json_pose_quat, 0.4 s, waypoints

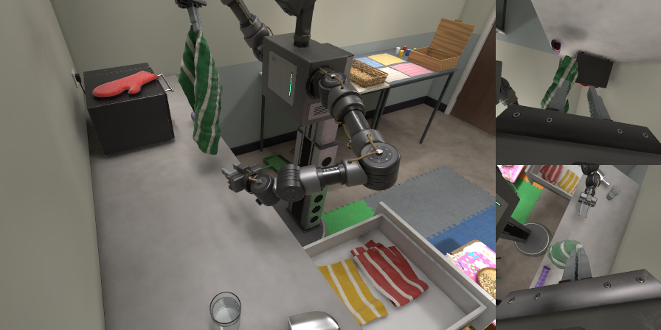R 474 2 1485, 0 50 -87, 77 55 32, 2. L 489 280 1093, 16 -95 -27, 99 17 0, 36. Camera 772 1011 1739, -34 -70 -63, -90 43 0
{"right": {"position": [0.474, 0.002, 1.485], "rotation": [0.110, -0.411, -0.874, -0.233], "gripper": 0.002}, "left": {"position": [0.489, 0.280, 1.093], "rotation": [0.460, 0.514, 0.610, -0.390], "gripper": 0.036}}

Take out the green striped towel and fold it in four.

{"right": {"rotation": [0.111, -0.412, -0.874, -0.233], "gripper": 0.000}, "left": {"position": [0.479, 0.269, 1.091], "rotation": [0.468, 0.501, 0.621, -0.380], "gripper": 0.050}}
